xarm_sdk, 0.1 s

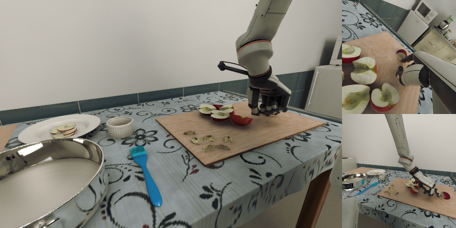R 208 -512 16, -1 0 -100, -60 -80 1, 0, tips 37 101 147, 32 168 168, 9 61 106, -14 57 94, -30 55 86. Camera 338 154 273, 29 -89 -35, -95 -30 -2
arm.set_servo_cartesian([208.4, -512.3, 16.3, 179.7, 0.1, -36.6])
arm.set_gripper_position(0)
arm.move_thumb(36.6, 100.6, 147.3)
arm.move_index(32.3, 168.2, 168.0)
arm.move_middle(8.6, 61.5, 106.1)
arm.move_ring(-14.3, 57.2, 94.3)
arm.move_little(-29.9, 55.4, 85.5)

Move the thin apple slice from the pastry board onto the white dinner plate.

arm.set_servo_cartesian([195.0, -497.2, 14.6, 180.4, 0.3, -36.8])
arm.move_thumb(36.6, 100.6, 147.2)
arm.move_index(29.6, 175.6, 163.8)
arm.move_middle(8.6, 61.5, 106.0)
arm.move_ring(-14.0, 57.0, 93.9)
arm.move_little(-29.6, 55.3, 85.6)
